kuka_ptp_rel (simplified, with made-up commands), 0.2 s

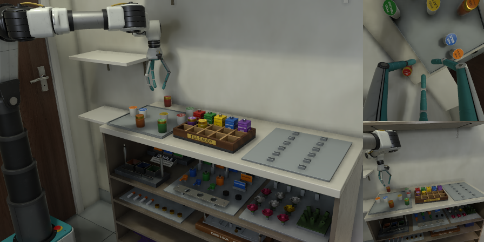R joints 91 47 -103 89 91 -77 -73, 634 -305 131, 0 1 -100, -42 91 0, 50, tips 0 -31 200, 27 16 199, -27 16 200. Torso joints 499. Base. Camera -731 -1385 604, 77 53 -36, 55 -83 -4

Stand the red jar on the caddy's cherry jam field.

PTP_REL {A1 -1.64, A2 -3.47, A3 0.59, A4 -6.39, A5 -0.52, A6 1.28, A7 -2.60}
GRIP(49.8)
SET_base({forward 0.0, left -0.3, turn_left 0.00})
